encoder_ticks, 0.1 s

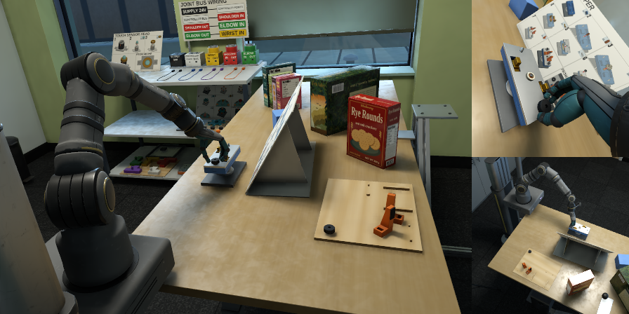R joints -23 38 -27 92 -26 38 80, 572 -62 96, -1 0 -100, 53 -85 -1, 28, tips 12 18 104, 21 59 105, 5 60 105. Torso joints 470. Base. Camera -431 -480 586, 86 30 -41, 29 -95 -9
1786,2485,1742,3089,1753,2480,2960,28,12,18,104,21,59,105,5,60,105,470,0,0,2048

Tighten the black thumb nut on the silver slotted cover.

1989,2383,1920,3205,1741,2240,2571,30,12,17,104,20,61,105,5,60,105,470,0,0,2048
